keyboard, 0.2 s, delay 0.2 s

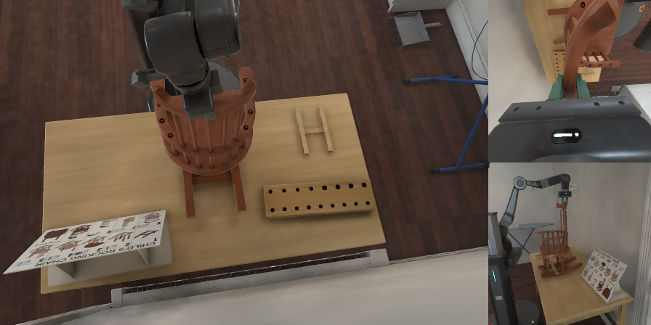R -26 657 331, 20 98 3, -16 0 99, 23. Base. Camera 1303, 7 95 31, 100 -7 0

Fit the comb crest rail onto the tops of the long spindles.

> d1 w1 x22
